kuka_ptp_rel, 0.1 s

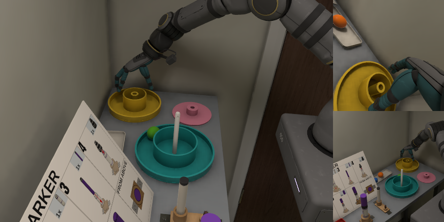R joints 24 53 -14 74 61 41 -86, 577 -237 75, -1 0 -100, 98 21 -1, 81, tips 12 -10 103, 18 89 104, 4 89 105. Torso joints 523. Base. Camera 442 597 593, 3 -81 -58, -100 -8 5

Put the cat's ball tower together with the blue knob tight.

; hold
